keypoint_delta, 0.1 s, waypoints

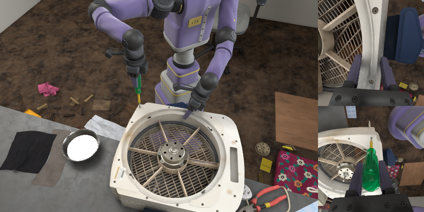R -80 631 619, -1 100 1, 24 0 97, 27. L 115 809 602, -41 90 -17, 26 30 92, 34. Camera 1636, 0 78 62, 100 0 0

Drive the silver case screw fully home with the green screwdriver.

R500504500502499527499499471 L500500500491490466508508526
